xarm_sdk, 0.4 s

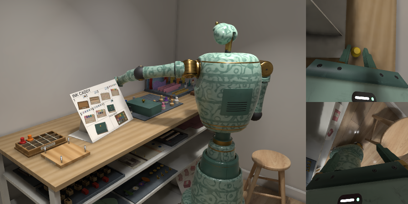R 351 -216 691, 0 0 -100, 0 -100 0, 110. L 290 780 896, -47 48 -75, 71 70 0, 36. Base. Camera -1599 661 1573, 94 -11 -32, -11 -99 2
right.set_servo_cartesian([350.7, -215.5, 690.9, 179.9, 0.2, 0.0])
right.set_gripper_position(850)
left.set_servo_cartesian([290.5, 779.8, 896.4, 179.8, -41.8, 134.7])
left.set_gripper_position(278)
base.move(0.0, 0.0, 0.0)

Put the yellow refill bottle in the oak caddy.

right.set_servo_cartesian([350.5, -215.5, 691.0, 179.9, 0.2, 0.0])
left.set_servo_cartesian([290.8, 780.4, 889.7, 179.7, -41.8, 134.8])
